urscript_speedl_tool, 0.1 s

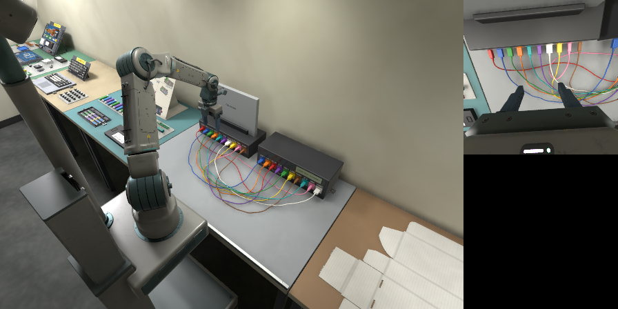R -102 705 1027, 0 100 0, 76 0 -65, 70. Base. Camera 890, 0 66 75, 100 1 0

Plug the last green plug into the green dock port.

speedl(in_tool([-0.103, 0.171, -0.110, 0.00, 0.00, 0.00]), a=5)
rq_move(92)
set_base([0.000, 0.000, 0.00])
